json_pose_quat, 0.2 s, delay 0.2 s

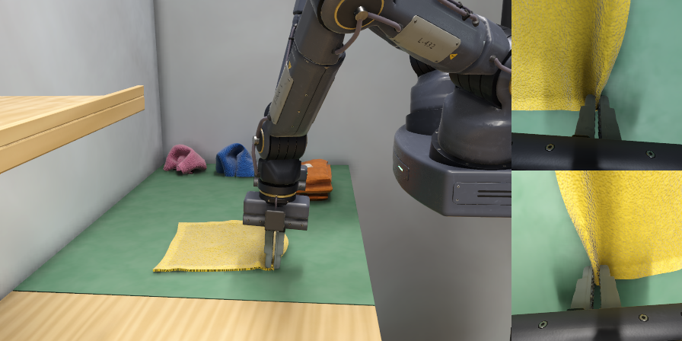R 425 -13 794, 8 5 -100, 100 1 8, 7. L 415 210 795, 8 -5 -100, -100 -1 -8, 4. Base. Camera 332 1102 1192, 12 -96 -25, -99 -12 -2
{"right": {"position": [0.425, -0.013, 0.794], "rotation": [0.009, 0.701, 0.712, 0.045], "gripper": 0.007}, "left": {"position": [0.415, 0.210, 0.795], "rotation": [0.008, -0.710, 0.703, -0.046], "gripper": 0.004}, "base": [0.000, 0.000, 0.000]}

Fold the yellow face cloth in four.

{"right": {"position": [0.441, -0.012, 0.818], "rotation": [-0.003, 0.698, 0.715, 0.032], "gripper": 0.001}, "left": {"position": [0.431, 0.212, 0.819], "rotation": [-0.004, -0.714, 0.700, -0.034], "gripper": 0.001}}
